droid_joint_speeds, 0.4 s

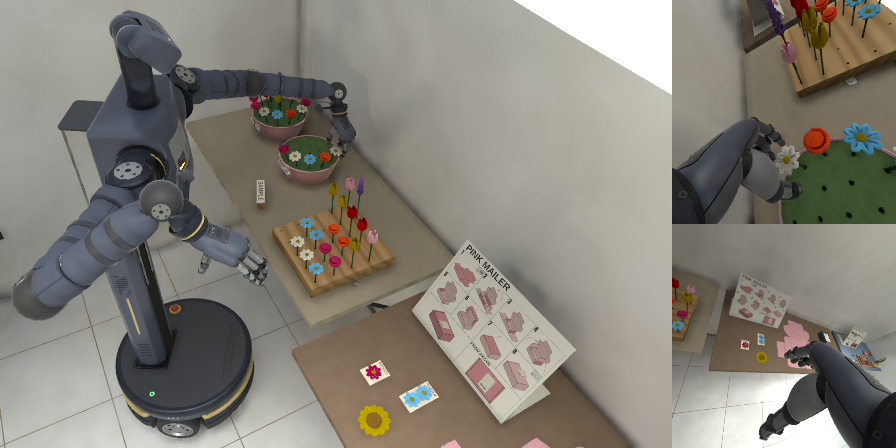R joints 93 107 -50 120 -79 91 -163, 329 -460 496, 0 0 -100, 100 0 0, 96, tips 15 -12 123, 21 106 124, 4 106 125, -13 107 122, -28 104 102. L joints 54 52 -53 48 89 -73 -57, 560 489 108, -25 14 -96, -67 69 28, 39, tips 15 -10 125, 15 -83 126, 7 -43 73, -10 -41 63, -21 -40 58. Torso joints 818. Base. Camera 486 -1147 1321, 4 71 -70, 100 0 7

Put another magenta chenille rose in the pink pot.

[0.00, 0.00, 0.00, 0.00, 0.00, 0.00, 0.00, 0.00, 0.000, 0.000, 0.000, 0.000, 0.000, 0.000, 0.000, 0.000, 0.000, 0.000, 0.000, 0.000, 0.000, 0.000, 0.000, 0.08, 0.07, 0.02, 0.28, -0.06, -0.10, 0.28, 0.61, 0.000, -0.003, 0.000, 0.000, 0.000, 0.000, 0.000, -0.001, 0.003, 0.000, 0.000, 0.005, -0.001, 0.001, 0.002, 0.000, 0.000, 0.000, 0.000]
